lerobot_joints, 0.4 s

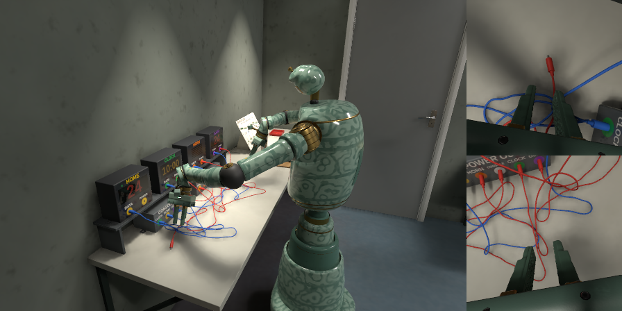R joints 78 47 -81 135 91 -115 122, 411 -167 212, 41 0 -91, 1 -100 0, 26. L joints 69 48 -77 72 88 -108 155, 529 447 90, -2 41 -91, 100 6 0, 25. Torso joints 353. Base. Camera -93 1262 753, 38 -86 -34, -92 -40 -2
{"right_j1.pos": 77.5, "right_j2.pos": 47.4, "right_j3.pos": -81.2, "right_j4.pos": 135.5, "right_j5.pos": 91.4, "right_j6.pos": -114.5, "right_j7.pos": 122.0, "right_grip.pos": 24, "left_j1.pos": 68.9, "left_j2.pos": 47.5, "left_j3.pos": -77.4, "left_j4.pos": 72.5, "left_j5.pos": 88.0, "left_j6.pos": -108.1, "left_j7.pos": 155.2, "left_grip.pos": 22, "t1.pos": 352.5, "forward.pos": 0.0, "left.pos": 0.0, "turn_left.pos": 0.0}

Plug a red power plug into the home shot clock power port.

{"right_j1.pos": 77.5, "right_j2.pos": 47.4, "right_j3.pos": -81.2, "right_j4.pos": 135.4, "right_j5.pos": 91.4, "right_j6.pos": -114.5, "right_j7.pos": 122.0, "right_grip.pos": 24, "left_j1.pos": 66.7, "left_j2.pos": 46.3, "left_j3.pos": -72.1, "left_j4.pos": 56.8, "left_j5.pos": 92.3, "left_j6.pos": -98.4, "left_j7.pos": 146.8, "left_grip.pos": 21, "t1.pos": 352.5, "forward.pos": 0.1, "left.pos": 0.1, "turn_left.pos": 0.0}
